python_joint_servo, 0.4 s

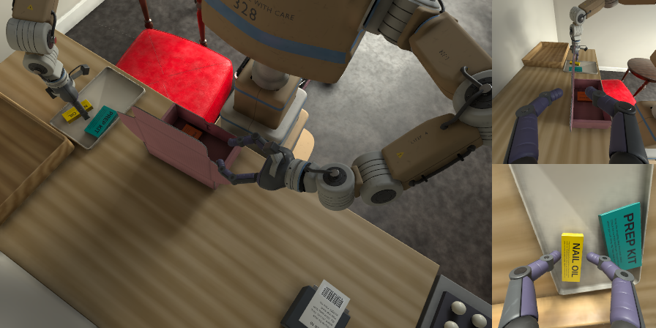R joints 93 46 -122 73 -61 10 47, 424 -441 22, -1 0 -100, 32 95 0, 40, tips 0 -29 146, 0 28 146. L joints 119 36 -147 99 25 35 -172, 433 78 287, 1 -92 -39, -100 -3 5, 35, tips 0 26 146, 0 -25 146. Torso joints 510. Base. Camera 698 216 945, -37 -13 -92, -48 88 6
right.servo_j([1.631, 0.809, -2.128, 1.277, -1.073, 0.175, 0.825])
right.gripper.move(0.040)
right.move_thumb(0.000, -0.029, 0.146)
right.move_index(0.000, 0.028, 0.146)
left.servo_j([2.081, 0.631, -2.558, 1.727, 0.432, 0.614, -3.008])
left.gripper.move(0.035)
left.move_thumb(0.000, 0.026, 0.146)
left.move_index(0.000, -0.025, 0.146)
torso.move(0.510)
base.move(0.000, 0.000, 0.000)

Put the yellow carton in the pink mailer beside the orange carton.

right.servo_j([1.634, 0.811, -2.128, 1.281, -1.076, 0.175, 0.825])
right.gripper.move(0.033)
right.move_thumb(0.000, -0.025, 0.147)
right.move_index(0.000, 0.024, 0.147)
left.servo_j([2.055, 0.669, -2.480, 1.731, 0.343, 0.628, -2.920])
left.move_index(0.000, -0.026, 0.146)
